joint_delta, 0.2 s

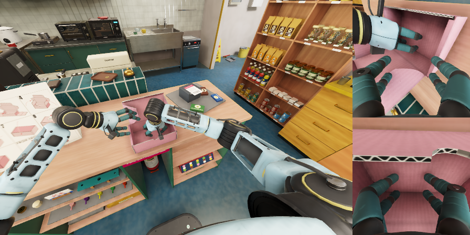R joints 57 21 -63 92 42 -91 -37, 545 -57 884, 34 3 -94, -9 100 0, 45, tips 19 -30 131, 19 31 131, -19 31 131, -19 -31 131. L joints 48 36 -43 101 76 -68 -31, 541 49 981, 29 -67 -68, -12 68 -72, 73, tips 18 44 131, 19 -45 131, -19 -47 131, -19 45 131. Torso joints 683. Base. Head -20 45. Camera 127 -27 1386, 67 -24 -71, -34 -94 0

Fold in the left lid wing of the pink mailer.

R493499493493491512503507t501501500i500508502m500500500r500500500 L455577518600522512529499i500500500m500501500r500500500 T499 B500500500
